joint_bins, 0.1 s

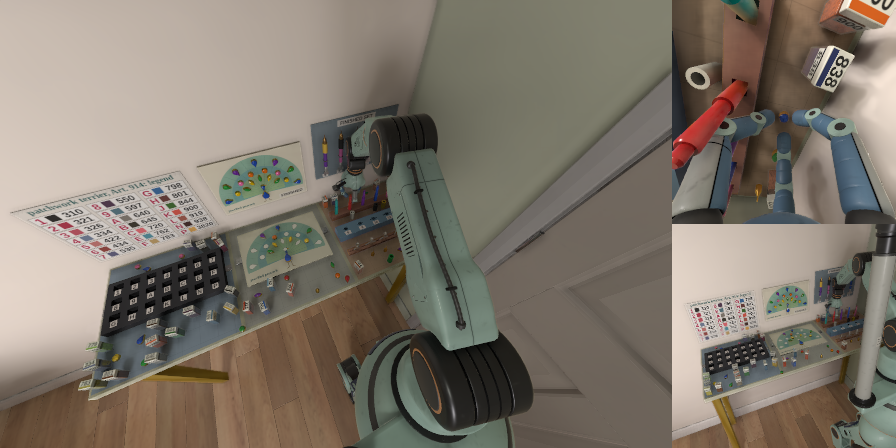R joints 14 55 70 4 44 -2, 610 -152 832, 7 0 -100, 97 -25 7, 24, tips 0 -21 146, 17 10 147, -17 10 146. Torso joints 290. Base. Camera 38 179 1532, 54 -25 -81, -42 -91 0

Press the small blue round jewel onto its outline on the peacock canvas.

128 129 125 128 132 124 43 128 128 128 128 128 128 128 128 128 128 128 128 128
